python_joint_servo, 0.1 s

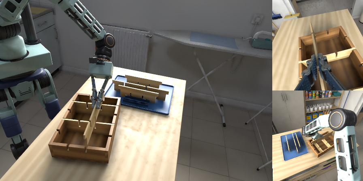R joints -18 44 27 104 102 -68 139, 557 164 148, 51 -52 -68, -71 -70 0, 5. Torso joints 432. Base. Camera 1133 -161 699, -59 56 -59, 65 76 7
arm.servo_j([-0.317, 0.760, 0.475, 1.808, 1.772, -1.179, 2.417])
arm.gripper.move(0.005)
torso.move(0.432)
base.move(0.000, 0.000, 0.000)

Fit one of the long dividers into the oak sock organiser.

arm.servo_j([-0.342, 0.795, 0.454, 1.811, 1.736, -1.183, 2.472])
arm.gripper.move(0.000)
